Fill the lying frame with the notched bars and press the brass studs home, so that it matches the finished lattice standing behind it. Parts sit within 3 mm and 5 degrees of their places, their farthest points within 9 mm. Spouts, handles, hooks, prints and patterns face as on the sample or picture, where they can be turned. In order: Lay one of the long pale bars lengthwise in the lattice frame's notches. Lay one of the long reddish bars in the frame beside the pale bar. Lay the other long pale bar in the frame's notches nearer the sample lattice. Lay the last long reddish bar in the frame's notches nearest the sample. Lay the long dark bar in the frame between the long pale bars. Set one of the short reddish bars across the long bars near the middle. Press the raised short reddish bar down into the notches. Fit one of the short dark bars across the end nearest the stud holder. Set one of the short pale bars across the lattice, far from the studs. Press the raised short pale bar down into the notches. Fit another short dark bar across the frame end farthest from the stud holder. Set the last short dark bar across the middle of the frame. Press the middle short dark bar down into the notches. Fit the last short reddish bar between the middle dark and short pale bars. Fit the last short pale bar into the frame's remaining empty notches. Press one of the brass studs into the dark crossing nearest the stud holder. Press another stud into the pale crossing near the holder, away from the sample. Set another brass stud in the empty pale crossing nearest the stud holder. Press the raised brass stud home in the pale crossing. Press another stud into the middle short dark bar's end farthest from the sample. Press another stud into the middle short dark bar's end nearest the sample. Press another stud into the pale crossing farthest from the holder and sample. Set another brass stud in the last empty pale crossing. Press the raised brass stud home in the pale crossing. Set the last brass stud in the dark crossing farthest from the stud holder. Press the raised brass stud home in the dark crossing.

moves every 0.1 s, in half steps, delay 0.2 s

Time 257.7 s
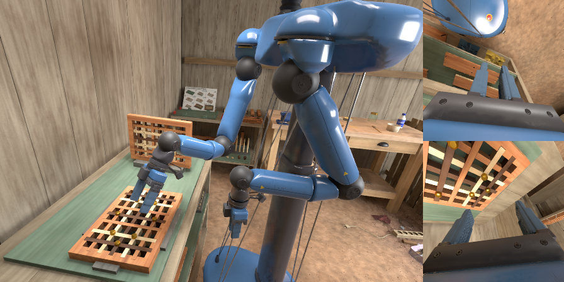C522 R445620389462583458561488422080e518597470 L528647391500600500511500401024e608587386

done
